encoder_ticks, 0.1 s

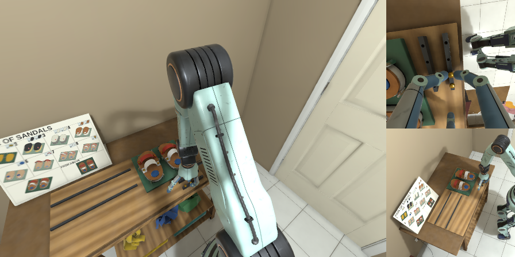R joints 29 26 133 13 15 -165, 287 -172 41, -1 0 -100, -56 83 1, 72, tips 0 -14 147, 13 8 147, -88 51 135. Torso joints 278. Base. Camera 24 142 737, 46 -61 -65, -80 -60 0
2374,2345,3557,2195,2224,174,72,0,-14,147,13,8,147,-88,51,135,278,0,0,2048

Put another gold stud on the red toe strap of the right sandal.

2378,2284,3558,2161,2283,207,68,0,-12,146,11,6,147,-89,52,135,278,0,0,2048
